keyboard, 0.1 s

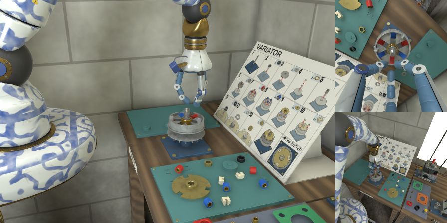R 74 322 830, 1 100 0, -35 0 94, 19, tips 0 -18 147, 15 9 146, -15 8 147. Base. Camera 1265, 0 40 92, 100 0 0

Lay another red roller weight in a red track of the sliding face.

> a2 r14 s8 e3 l1 z2
